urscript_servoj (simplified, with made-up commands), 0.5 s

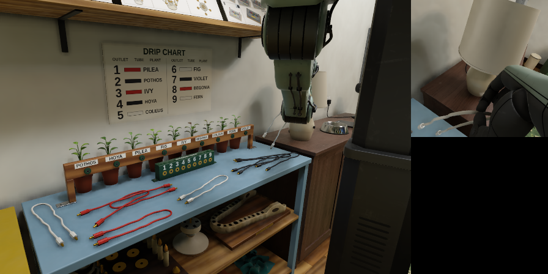R joints 78 52 69 5 -80 24, 309 -773 1044, 34 -3 -94, -7 -100 0, 0, tips 23 46 128, 25 64 130, 8 54 76, -14 52 67. Torso joints 614. Base. Camera -109 573 1263, 56 -78 -28, -81 -59 1
servoj([1.3561, 0.9114, 1.2006, 0.0955, -1.3899, 0.4215])
rq_move(255)
set_thumb([0.023, 0.046, 0.128])
set_index([0.025, 0.064, 0.130])
set_middle([0.008, 0.054, 0.076])
set_ring([-0.014, 0.052, 0.067])
set_torso([0.614])
set_base([0.000, 0.000, 0.0000])

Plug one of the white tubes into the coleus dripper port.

servoj([1.3830, 0.7527, 1.3155, 0.0430, -1.3504, 0.4878])
set_thumb([0.025, 0.064, 0.118])
set_index([0.029, 0.047, 0.120])
set_middle([0.008, 0.053, 0.076])
set_ring([-0.014, 0.051, 0.067])
